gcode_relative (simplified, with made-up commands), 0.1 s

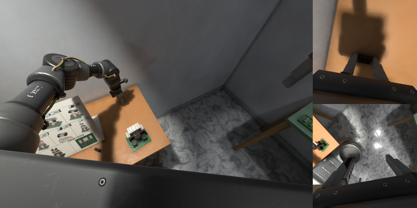R 371 -350 521, 0 0 -100, 18 -98 0, 110. L 602 313 18, 0 0 -100, -73 -68 0, 40. Camera 120 7 738, 55 6 -83, 10 -99 0

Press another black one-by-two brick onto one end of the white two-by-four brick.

T2 G91 G1 X0.0 Y0.0 Z0.0 A0.0 B0.0 C0.0 S0.5
